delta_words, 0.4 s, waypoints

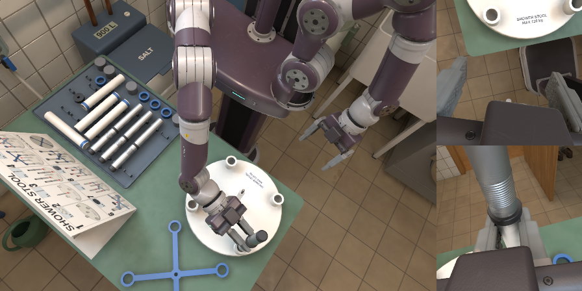R 165 786 89, 68 35 -64, -69 1 -72, 24. L 356 729 332, -34 92 -21, -52 0 85, 94. Base. Camera 968, 9 90 42, 99 -10 0

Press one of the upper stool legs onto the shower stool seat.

R left 1 down 10 away 1 tipaway 0 close 24 L right 0 tipaway 0 B500500500
